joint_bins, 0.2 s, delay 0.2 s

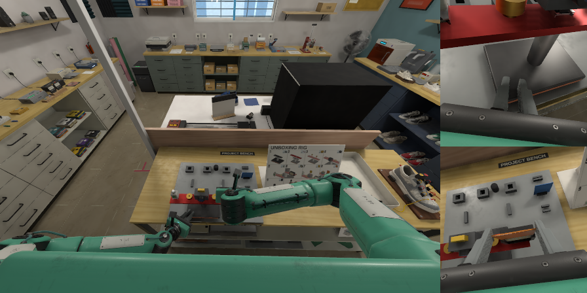R joints 52 24 -95 128 9 -104 -83, 434 -35 259, 67 -1 -74, -2 -100 0, 68. L joints 21 49 -91 107 -48 -44 -80, 398 164 42, 75 -36 -55, -43 -90 -1, 14. Torso joints 919. Base. Head 1 47. Camera 132 2 850, 68 1 -73, 2 -100 0

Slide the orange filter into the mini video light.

128 128 128 127 127 129 128 134 128 128 128 128 128 128 128 33 128 128 128 128 128 128
